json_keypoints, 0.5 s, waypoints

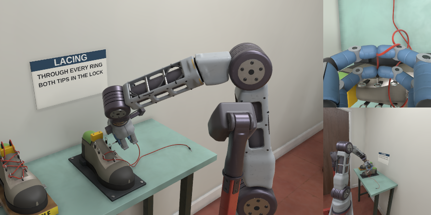R 705 257 124, 49 -32 -81, -87 -12 -48, 0, tips 19 -6 129, 18 7 130, -18 8 130, -18 -8 131. Base. Camera -189 696 697, 76 -51 -41, -55 -84 2
{"arm": {"points": [645.9, 296.0, 221.2, 713.7, 258.6, 129.1, 696.4, 256.2, 119.4], "thumb": [18.9, -6.1, 129.3], "index": [18.4, 7.0, 129.8], "middle": [-18.4, 8.0, 130.4], "ring": [-18.4, -7.8, 130.5]}, "base": [0.0, 0.0, 0.000]}

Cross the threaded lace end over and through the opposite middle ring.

{"arm": {"points": [649.2, 311.7, 213.8, 716.9, 275.4, 121.1, 699.5, 272.9, 111.5], "thumb": [18.0, 6.6, 120.6], "index": [18.4, -15.1, 115.0], "middle": [-18.4, -13.0, 115.5], "ring": [-18.4, 13.3, 114.5]}, "base": [0.1, 0.0, 0.000]}
